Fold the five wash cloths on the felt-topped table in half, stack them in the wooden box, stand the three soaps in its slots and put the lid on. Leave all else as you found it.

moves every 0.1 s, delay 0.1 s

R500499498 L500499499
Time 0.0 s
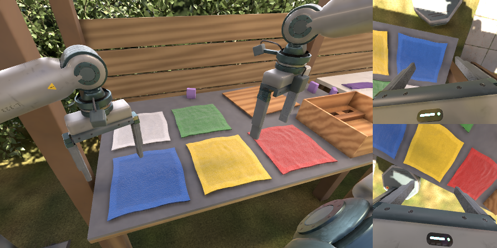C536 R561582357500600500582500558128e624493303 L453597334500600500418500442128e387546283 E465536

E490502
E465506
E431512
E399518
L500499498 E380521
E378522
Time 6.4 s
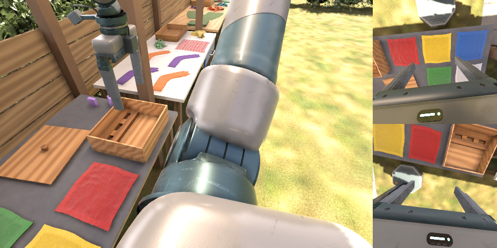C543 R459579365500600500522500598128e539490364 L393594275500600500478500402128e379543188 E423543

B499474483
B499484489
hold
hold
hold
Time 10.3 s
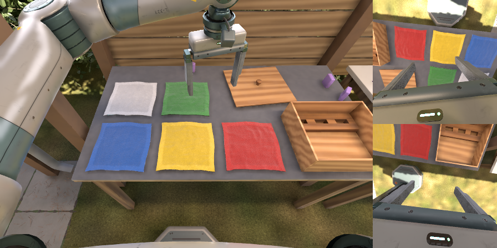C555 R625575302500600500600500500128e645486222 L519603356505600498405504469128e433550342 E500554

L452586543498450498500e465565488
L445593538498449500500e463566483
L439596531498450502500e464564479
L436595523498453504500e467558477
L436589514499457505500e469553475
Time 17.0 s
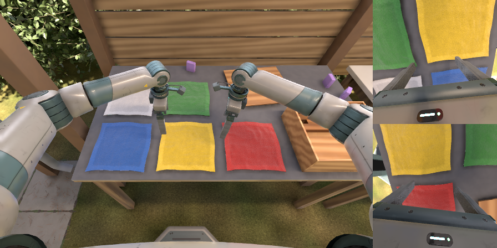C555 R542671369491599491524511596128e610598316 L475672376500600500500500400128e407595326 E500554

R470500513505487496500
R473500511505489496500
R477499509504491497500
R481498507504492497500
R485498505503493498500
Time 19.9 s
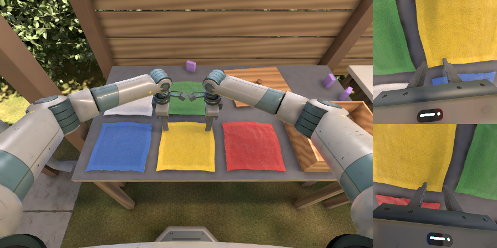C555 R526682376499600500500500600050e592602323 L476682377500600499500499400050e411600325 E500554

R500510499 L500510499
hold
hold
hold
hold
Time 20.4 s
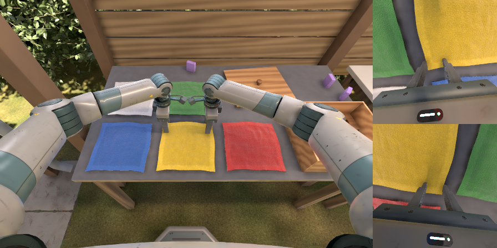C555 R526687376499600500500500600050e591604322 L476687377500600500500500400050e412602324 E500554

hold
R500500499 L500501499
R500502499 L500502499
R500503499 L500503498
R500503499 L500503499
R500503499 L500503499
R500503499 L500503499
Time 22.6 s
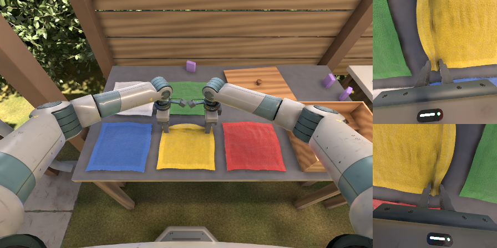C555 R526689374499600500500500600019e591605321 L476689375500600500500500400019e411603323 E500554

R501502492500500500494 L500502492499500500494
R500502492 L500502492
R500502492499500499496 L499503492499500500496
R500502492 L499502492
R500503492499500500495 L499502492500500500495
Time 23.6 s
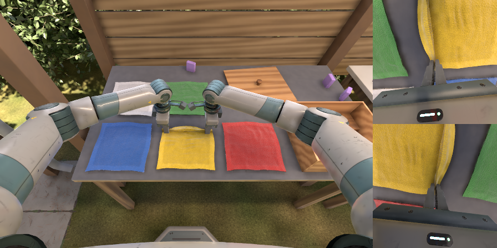C555 R526688371499600501500499600004e593606320 L476688372500600501500501400005e409603322 E500554

R501503497
L499502496
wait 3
R500494495500500499500 L499494495
R500486494 L499485493500499501500
R500478491501500499500 L499478491501499500500
R500473489502500499500 L500473489503500500500
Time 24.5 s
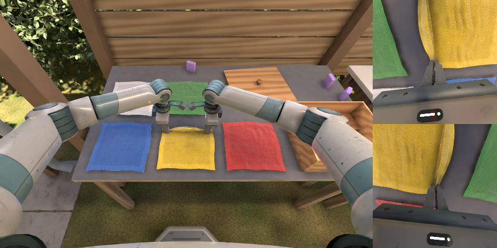C555 R526687370500600501500499600004e594605320 L476687371500600500500500400005e408603322 E500554

R500473485503500500500 L499474486503500500500
R500475483503500500500 L499475482503500500500
R500478480503500500500 L499478479503500500500
R500481477503500500500 L499480477
R499484474 L499484474503500500500
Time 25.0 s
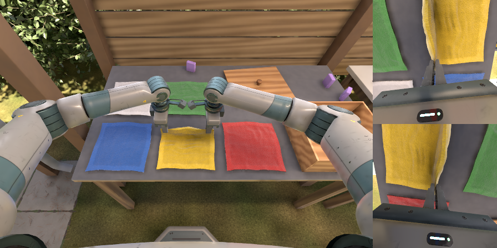C555 R526678365500600505500495600004e599603320 L476678366500600504500504400005e402600321 E500554

R500487471503500500500 L499487472
R500490470 L499490470503500500500
R500493471503500499500 L499493471
R500496478 L500496478502500500500
L499498487
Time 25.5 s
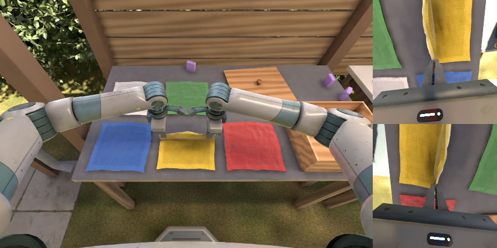C555 R526673355500600509500491600004e604603317 L476673355500600508500508400004e397600319 E500554

R500499494500500500500
hold
R500499499
hold
hold
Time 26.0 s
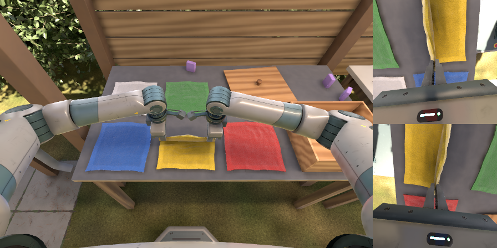C555 R525672352500600509500491600004e605604316 L476672352500600509501509400004e396600318 E500554

L500499499
hold
L501500499
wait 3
R500500489501500500500 L500500489501500501500
R500501480502500500500 L499501480502500501500
R500504472503500500500 L499503472503500500500
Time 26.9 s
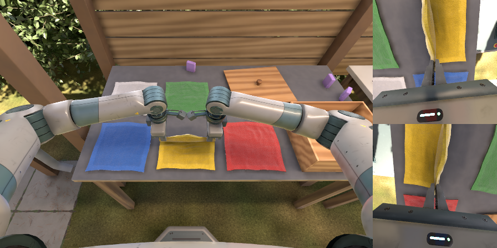C555 R525672351500600509500491600004e605604316 L476672352500600509500509400004e396601318 E500554

R500506470504500500500 L499505470504500500500
R499508471 L499508471
R499511473503500500500 L499511474503500500500
R499513476503500500500 L498514476503500500500
R499516478 L499516478503500500500
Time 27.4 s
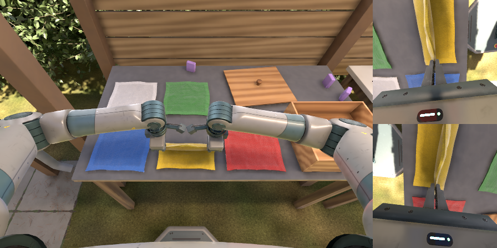C555 R525675341500599514500486599004e607608312 L476675342500599513500513401004e393604314 E500554

R499517482503500500500 L499517481503500500500
R499518485503500500500 L499518484503500500500
R500520488504500500500 L499519489503500500500
R500519492 L499519492503500500500
R500514495 L499514496
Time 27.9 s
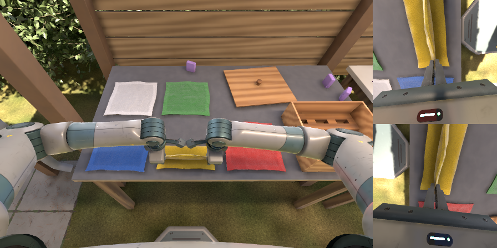C555 R525682334500599517500483599004e608613307 L475682334500599517500517401004e392610310 E500554

R500507498502500500500 L499508497502500500500
hold
R500501499
hold
hold
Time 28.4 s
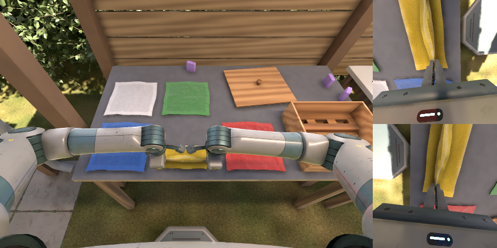C555 R525686333500598520500480598004e608615306 L475686334500598519500519402005e392612308 E500554

R501500497500500500512 L500500497500500500512
R501500494500500500524 L500499495500500500524
R501500492 L500500492
R500499491500500500511 L500499491500500500511
R500499491e499499501 L500499490
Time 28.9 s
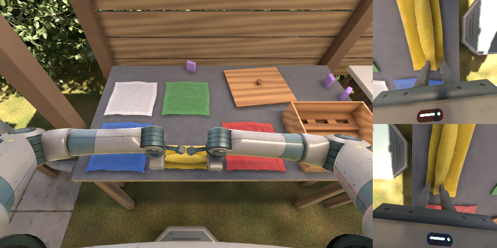C555 R525686331500598519500481598039e608616305 L475686332500598519500519402040e392612307 E500554

R499499491 L500499491
hold
R500499496
hold
hold
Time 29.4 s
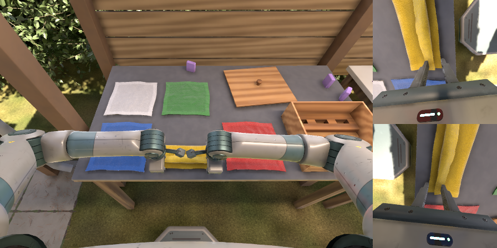C555 R525686329500598519500481598039e609616305 L475686330500598519500519402040e391613307 E500554

hold
R500501498494500500500 L500501498495500500500
R500503497489500500500 L500502497489500500500
R500503497485500500500 L500503498486500500500
R500502497485500500500 L500502498485500500500
R500500495489500500500 L500501495488500500500
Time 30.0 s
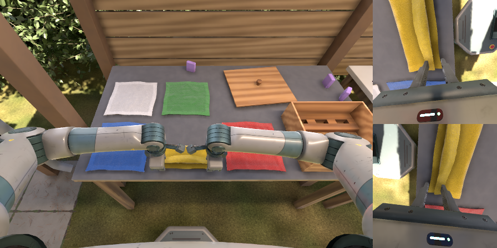C555 R525687328500600508500492600040e608615306 L475687329500600508500508400040e392612308 E500554

R500499492492500500500 L500499492492500500500
R500499489 L500500489
R500500487 L500500487
R500500487 L500500486
R500500487 L500500487
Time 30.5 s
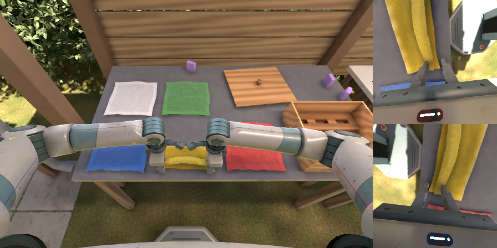C555 R525687325500600500500500600040e607614307 L475687327500600500500500400040e393611309 E500554

R500500488 L500500488
R500500488 L500500489
L500500491
hold
R500500497
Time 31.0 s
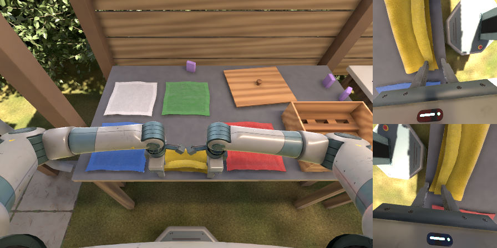C555 R525687322500600500500500600040e608615306 L475687323500600500500500400040e392612308 E500554

hold
hold
R500490499 L500490499
R499479499 L499480499
R497471501 L498471501
R495469503 L495469503
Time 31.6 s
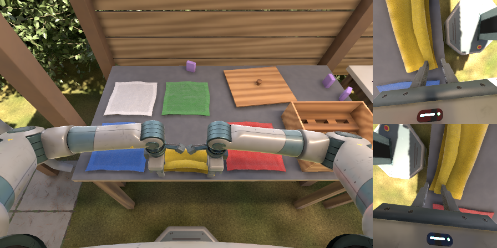C555 R525683321500600499500501600039e608615306 L475683322500600500500500400040e392611308 E500554

R490473506 L491473505
R484478508500499500503 L485478508500500500503
R474482513 L476482512
R465484518 L466485516
R453486522 L455486521
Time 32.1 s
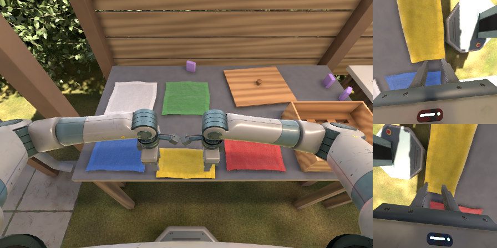C555 R519674325500600499499501600042e604611312 L469674325500600500500500400043e387605310 E500554

R444487526 L446487525
R437490528 L439489527
R434491529501500500503 L436491528500500500503
R436494527 L437494527
R439496525 L440497524
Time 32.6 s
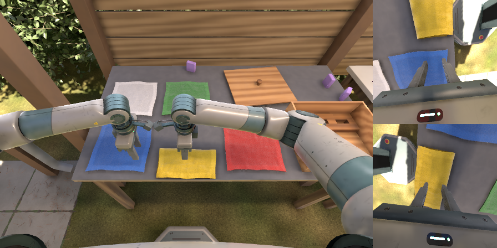C555 R497670336501600499499501600046e582610321 L448670336500600499500499400046e372595303 E500554

R442500522 L444500522
R445503520 L447503520
R448506518 L450506519
R450509517 L452509518
R453511516 L454511516
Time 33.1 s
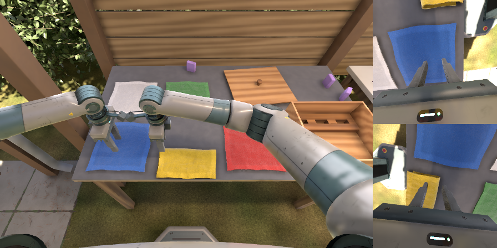C555 R474671344501600499499501600045e558608325 L426671345500600499500499400046e361588294 E500554

R455513514 L457512515
R459513513 L460513512
R463514511 L464513511
R467513509 L468513510e496498495
R472512507 L473512509e497497497
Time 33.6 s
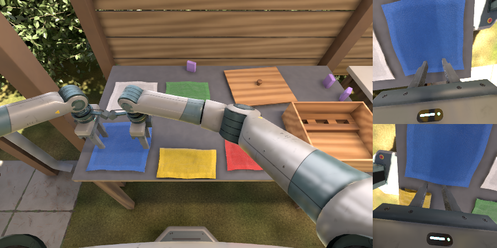C555 R457676350501600499499501600045e539606324 L409676350500600499500499400046e356586289 E500554

R481508504 L482508506
hold
hold
hold
hold
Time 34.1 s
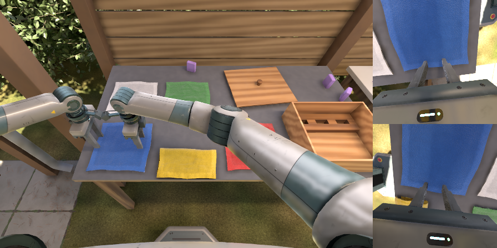C555 R451679352501600500499500600045e530605322 L403679353500600499500499400046e355585288 E500554

hold
L500499499
R501501499 L500501499
R501506499 L501506499
R501511499 L501511499
R501516500 L501516499
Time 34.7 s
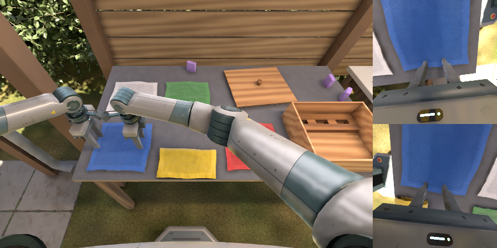C555 R451680352500600500499500600045e530605321 L403680353500600499500499400046e355585288 E500554

R501518500 L501518499
R501518500 L501518498
R501514499 L501514498
hold
hold
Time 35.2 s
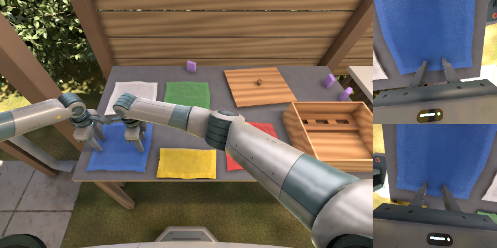C555 R450687352500600500499500600045e528607319 L403687352500600499500499400046e357589288 E500554

hold
hold
L501499499500500500497
L501499499500500500509
L502498500
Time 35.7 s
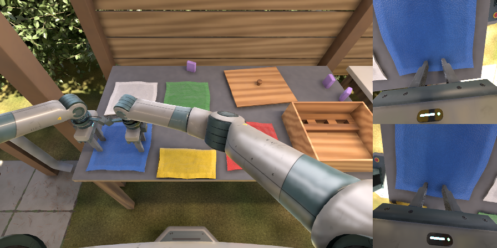C555 R451688352500600500499500600045e528608319 L403688352500600499500499400043e357589288 E500554

R502498500
hold
hold
R501499499
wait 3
L501499499
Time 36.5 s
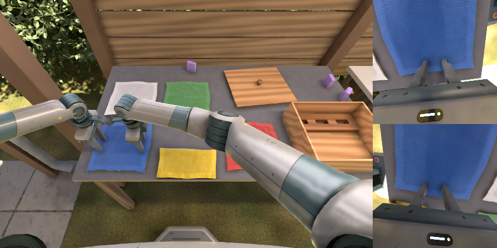C555 R451688352500600500499500600045e528608319 L404688353500600499500499400045e357589289 E500554

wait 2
R501499499
R501500499 L501501499
R501502499 L501502499
R501503499 L501503499
R501503499
R501503499 L501502499
R501502499500500500493 L501502499500500500494
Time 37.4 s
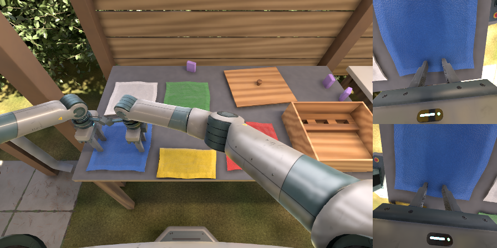C555 R451689353500600500499500600045e528608319 L403688353500600500500500400045e357590289 E500554

hold
hold
hold
R501502499500500500493 L500502499500500500493
R501501499
hold
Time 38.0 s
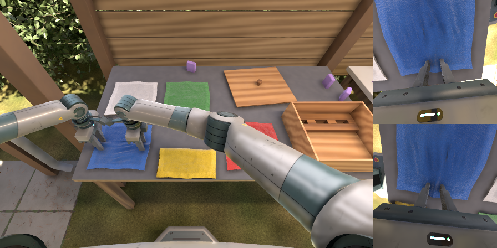C555 R450689353500600500499500600032e527608319 L403689353500600500500500400032e357590289 E500554

hold
R501502499500500500493 L500501499500500500493
hold
L500502498
R501501499
R501501499500500500494 L500502498500500500493
hold
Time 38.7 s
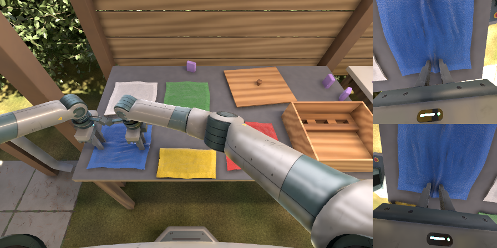C555 R450689353501600500499500600026e527608319 L403689353500600500500500400026e357590289 E500554

R501502499500500500497
hold
R501501499500500500495 L500502498499500501494
hold
L500502499499500501497
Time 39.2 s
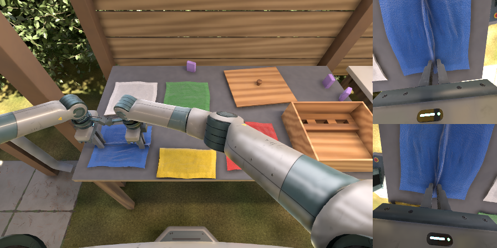C555 R450689353501600500499500600013e527608319 L403689353500600500500500400014e357590289 E500554

R501502498 L500502499500500500500
R501502498500500501495 L500502498500500500497
hold
L500502498500500500497
hold
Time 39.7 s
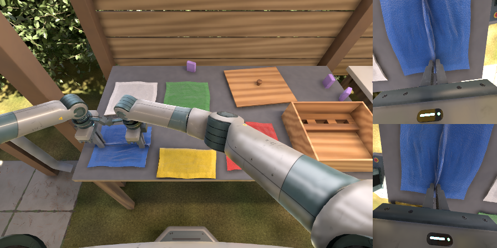C555 R450689353500600500499500600007e528608319 L403689353500600500500500400009e357590289 E500554

hold
hold
hold
L500502498499500500490
hold
hold
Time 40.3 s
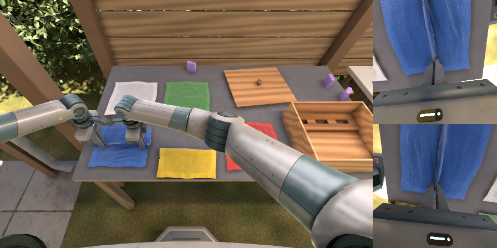C555 R450689353500600500499500600007e528608319 L403689353500600500500500400004e357590289 E500554

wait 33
L500503498
hold
hold
L500502498
hold
hold
hold
hold
hold
hold
hold
hold
hold
hold
hold
hold
R501500499 L500501498
R501496499 L500497498
R502490500 L500491499
R502483501499500500495 L500484500
R502476502 L501477501501500501500
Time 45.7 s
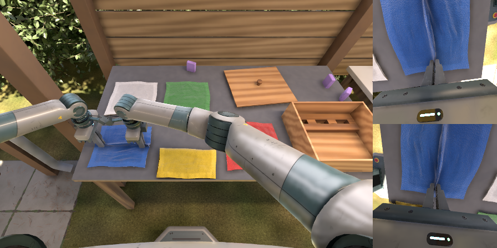C555 R451687353500600500499500600006e528608319 L404688353500600499500499400004e358589289 E500554

R502472503 L501471502
R502470503 L501469503
R501468503 L500467503
R501466503 L500467503
R501466504500501499500 L500466503
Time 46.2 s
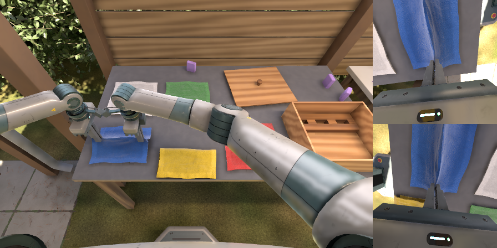C555 R451676354500600499499501600005e530604322 L404676354500600500500500400004e356585289 E500554

R501467503 L500467503
R501469503 L500468503
R501471502 L501471502
R502475502 L501475502
R502479502 L501479501
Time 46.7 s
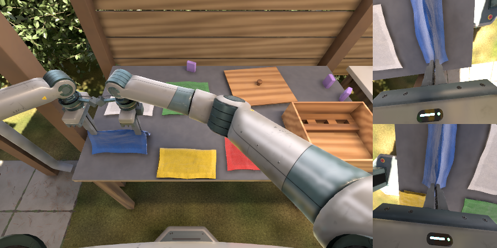C555 R451664356500600500500500600005e530599325 L403664356500600500500500400004e354580289 E500554

R502486501 L500486500
hold
L500496500501500500500
hold
hold
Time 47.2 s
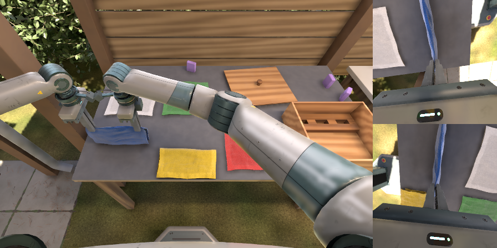C555 R451660356501600499500501600005e530596326 L403660356500600500500500400004e353578289 E500554

L501499499
hold
hold
hold
hold
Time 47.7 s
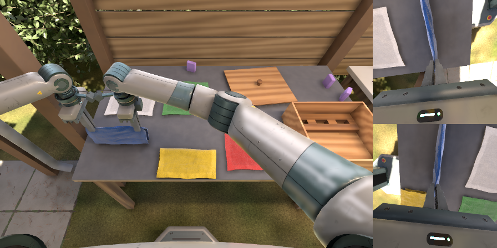C555 R451660356501600499500501600005e530596326 L403660356500600500500500400004e353578289 E500554

hold
hold
hold
hold
hold
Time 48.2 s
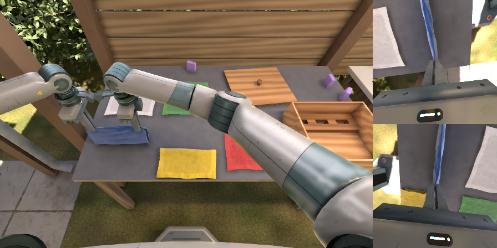C555 R451660356501600499500501600005e530596326 L403660356500600500500500400004e353578289 E500554

hold
hold
hold
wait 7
R501502495501500500500 L501502495
R501505491502500500500 L501505491502500500500
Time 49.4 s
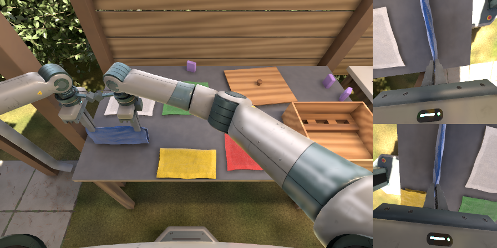C555 R451660356501600499500501600005e530596326 L403660356500600500500500400004e353578289 E500554

R501509487503500500500 L501509486503500500500
R501510484503500500500 L501510484504500500500
R501511480504500500500 L501511480504500500500
R501512478505500500500e505511496 L501512479505500500500
R501513477506500500500 L501512476506500500500
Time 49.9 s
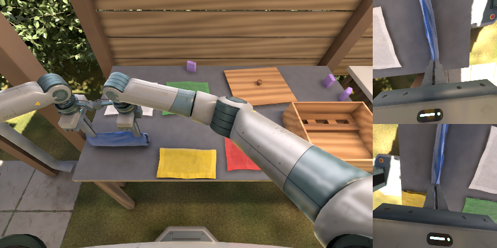C555 R451664351501600504500496600004e532600325 L404664351500600504500504400004e351579285 E500554

R501514475506500500500 L501513475506500500500
R501515473506500500500 L501514474506500500500
R501516473506500500500 L501516473506500500500
R501517474506500500500 L501517473507500500500
R501518474506500500500 L501518474507500500500
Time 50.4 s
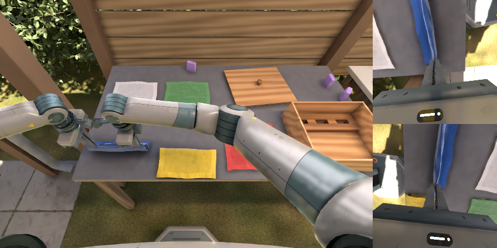C555 R451670342501599512500488599004e534605323 L404670341500599512500512401004e347579276 E500554

R501518475506500500500 L501518475506500500500
R501519476506500500500 L501519476506500500500
R501519478506500500500 L501519478505500500500
R501520480505500500500 L501520480505500500500
R501519483504500500500 L501519483504500500500
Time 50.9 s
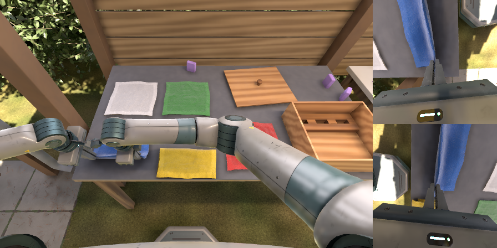C555 R451678333501598520500480598004e535612319 L404678332500598520500520402004e344580268 E500554

R501518486503500500500 L500518486504500500500
R501517489503500500500 L501516489e500504496
R501515492 L501514492503500500500e501504498
R501510495 L501510494
hold
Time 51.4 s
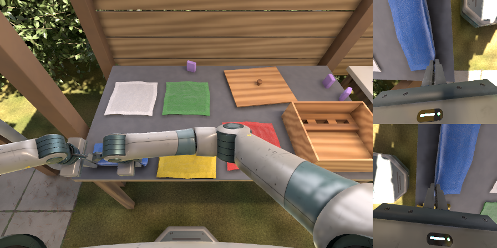C555 R451685328501597524500476597004e535617315 L404685328500597525500525403004e343582265 E500554

R501501498
hold
hold
hold
R501498496501500500515 L501499496500500501516
R501498493501500500530 L501498493500500501531
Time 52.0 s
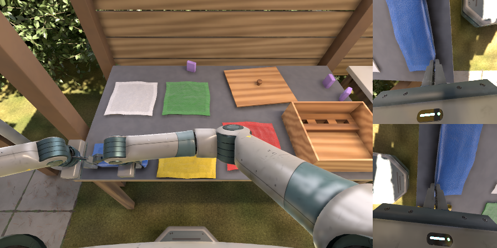C555 R451686328501597524500476597004e535617315 L404686327500597525500525403004e343582264 E500554

R501498489 L501498490
R501497489 L501497489
R501497491 L501496491
R501495495 L501495495
R501491497 L500491498
